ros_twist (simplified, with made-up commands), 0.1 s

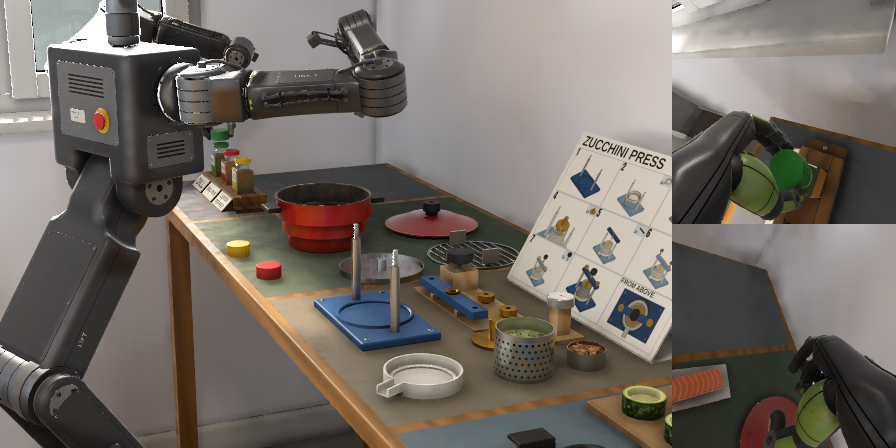R 498 -194 235, 0 1 -100, 92 38 0, 30, tips 16 16 107, 16 78 107, 6 43 75, -10 40 66, -21 39 59. L 494 305 138, 16 -6 -99, 39 -91 12, 39, tips 15 -18 124, 24 -72 125, 6 -72 125, -10 -43 56, -22 -42 51. Base. Camera -1132 -1718 611, 68 68 -27, 70 -71 -1

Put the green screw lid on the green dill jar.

right_twist: {linear: {x: 0.000, y: 0.000, z: 0.000}, angular: {x: 0.00, y: 0.00, z: 0.00}}
right_gripper: {position: 0.030}
right_thumb: {thumb_x: 0.000, thumb_y: 0.000, thumb_z: 0.000}
right_index: {index_x: 0.000, index_y: 0.000, index_z: 0.000}
right_middle: {middle_x: 0.000, middle_y: 0.000, middle_z: 0.000}
right_ring: {ring_x: 0.000, ring_y: 0.000, ring_z: 0.000}
right_little: {little_x: 0.000, little_y: 0.000, little_z: 0.000}
left_twist: {linear: {x: 0.001, y: -0.003, z: -0.016}, angular: {x: -0.03, y: 0.11, z: 0.00}}
left_gripper: {position: 0.024}
left_thumb: {thumb_x: 0.000, thumb_y: 0.000, thumb_z: 0.000}
left_index: {index_x: 0.000, index_y: 0.000, index_z: 0.000}
left_middle: {middle_x: 0.000, middle_y: 0.000, middle_z: 0.000}
left_ring: {ring_x: 0.000, ring_y: 0.000, ring_z: 0.000}
left_little: {little_x: 0.000, little_y: 0.000, little_z: 0.000}
cmd_vel: {linear: {x: 0.000, y: 0.000}, angular: {z: 0.00}}
